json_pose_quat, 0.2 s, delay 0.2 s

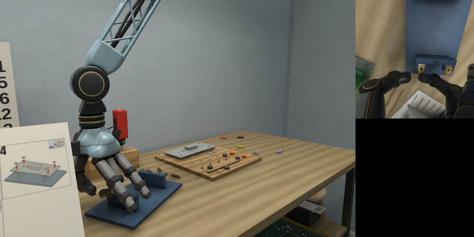R 745 81 56, 0 0 -100, -100 0 0, 15, tips 0 -20 158, 30 124 157, 0 18 160, -30 125 157. Camera 297 537 349, 43 -89 -17, -90 -43 -2
{"arm": {"position": [0.745, 0.081, 0.056], "rotation": [0.001, 0.706, -0.708, 0.001], "gripper": 0.015, "thumb": [0.000, -0.020, 0.158], "index": [0.030, 0.124, 0.157], "middle": [0.000, 0.018, 0.160], "ring": [-0.030, 0.125, 0.157]}}

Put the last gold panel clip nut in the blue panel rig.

{"arm": {"position": [0.745, 0.083, 0.076], "rotation": [0.001, 0.702, -0.712, 0.001], "gripper": 0.028, "thumb": [0.000, -0.027, 0.158], "index": [0.030, 0.124, 0.158], "middle": [0.000, 0.027, 0.160]}}
